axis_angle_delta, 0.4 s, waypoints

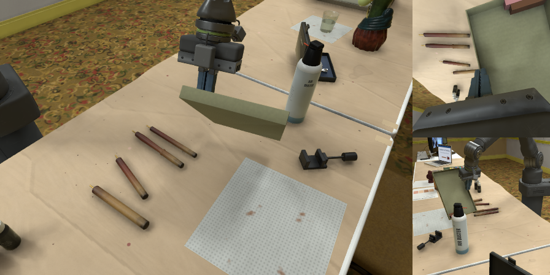R 520 351 951, 17 -32 -93, 88 47 0, 2. Camera 852 66 1302, -52 46 -72, 65 76 1

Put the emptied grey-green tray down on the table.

position: 11.5 -0.4 -1.7; rotation: -0.69 -0.47 0.55 22.4; gripper: 0.0
